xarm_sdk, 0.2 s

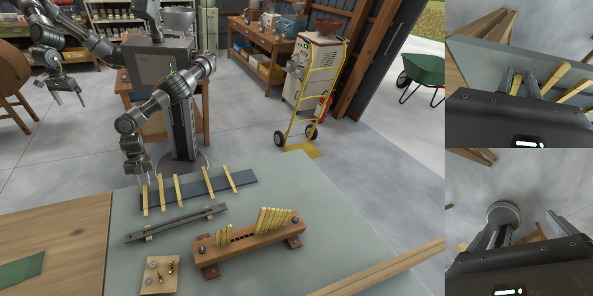R 409 -333 270, 0 0 -100, 0 -100 0, 110. L 652 50 27, 27 11 -96, -39 92 0, 26. Base. Camera 1182 439 769, -74 -5 -67, -9 100 3
right.set_servo_cartesian([409.0, -332.8, 270.2, -180.0, 0.0, 0.0])
right.set_gripper_position(850)
left.set_servo_cartesian([652.5, 50.3, 27.1, 180.0, 17.0, -157.3])
left.set_gripper_position(199)
base.move(0.0, 0.0, 0.0)

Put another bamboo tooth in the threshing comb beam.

right.set_servo_cartesian([408.9, -332.9, 270.2, -180.0, 0.0, 0.0])
left.set_servo_cartesian([652.3, 50.4, 22.6, 180.3, 17.4, -157.3])
left.set_gripper_position(0)
